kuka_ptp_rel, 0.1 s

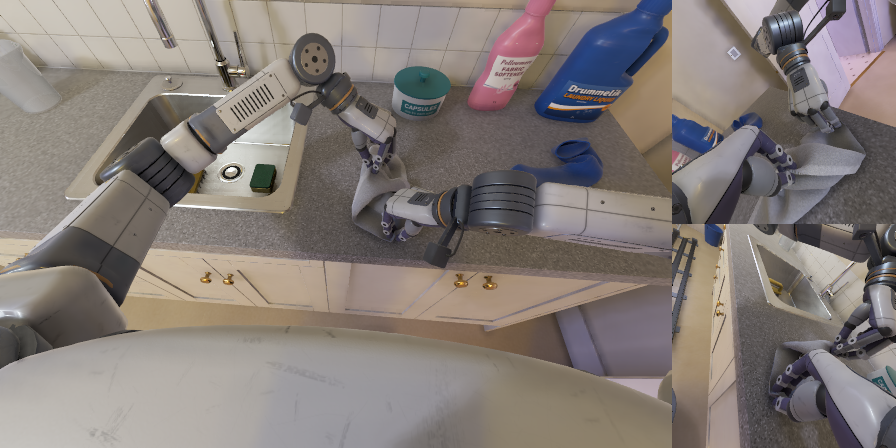R joints 73 58 -89 140 51 -58 39, 377 -97 19, 1 0 -100, 64 77 1, 3, tips 14 37 126, 24 55 126, 7 55 127, -9 40 62, -21 39 55. L joints 66 20 -60 87 99 -76 -48, 506 -46 79, -5 -17 -99, 26 95 -17, 0, tips 15 -38 126, 25 -51 126, 7 -52 126, -10 -43 56, -22 -42 51. Torso joints 695. Base. Head 5 59. Camera 117 6 480, 51 4 -86, 8 -100 0

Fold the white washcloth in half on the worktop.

R: PTP_REL {A1 0.18, A2 0.05, A3 0.11, A4 0.15, A5 0.24, A6 -0.14, A7 0.03}
R: GRIP(0.0)
R: SET_ring({ring_x 0.1, ring_y 0.0, ring_z -1.7})
